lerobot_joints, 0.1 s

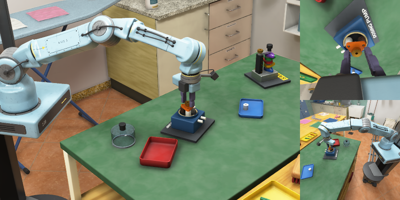R joints -10 65 -37 43 5 94 85, 759 -16 111, 0 0 -100, -79 61 0, 33. Torso joints 562. Base. Camera 1046 -1432 920, -26 84 -48, 96 27 -5
{"j1.pos": -10.2, "j2.pos": 65.2, "j3.pos": -36.7, "j4.pos": 43.4, "j5.pos": 5.2, "j6.pos": 94.2, "j7.pos": 84.9, "grip.pos": 45, "t1.pos": 561.8, "forward.pos": 0.0, "left.pos": 0.0, "turn_left.pos": 0.0}

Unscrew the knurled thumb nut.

{"j1.pos": -12.3, "j2.pos": 65.1, "j3.pos": -42.7, "j4.pos": 46.6, "j5.pos": 10.6, "j6.pos": 94.2, "j7.pos": 109.4, "grip.pos": 45, "t1.pos": 561.8, "forward.pos": 0.0, "left.pos": 0.0, "turn_left.pos": 0.0}
